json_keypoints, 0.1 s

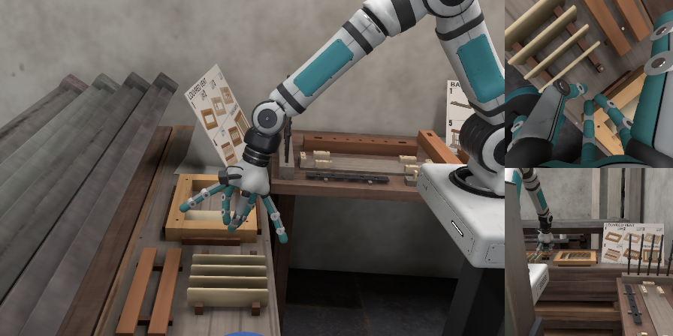R 627 50 906, 29 17 -94, 1 -99 -17, 18, tips 0 -17 146, 113 -37 129, 10 14 147, -10 14 146, -113 -36 129. Camera 619 901 1446, -3 -90 -43, -100 2 4
{"arm": {"points": [592.4, 29.8, 1018.8, 627.1, 68.5, 909.0, 627.3, 30.8, 902.4], "thumb": [0.0, -17.2, 146.4], "index": [112.5, -36.6, 129.0], "middle": [10.3, 13.8, 146.7], "ring": [-10.0, 13.8, 146.3], "little": [-112.6, -36.4, 128.9]}}

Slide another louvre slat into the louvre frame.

{"arm": {"points": [583.8, 73.3, 1017.2, 618.3, 100.6, 903.8, 618.8, 62.2, 901.3], "thumb": [0.0, -16.9, 145.7], "index": [113.1, -37.1, 129.0], "middle": [10.3, 13.8, 146.6], "ring": [-9.3, 13.9, 146.5], "little": [-112.7, -36.4, 128.9]}}
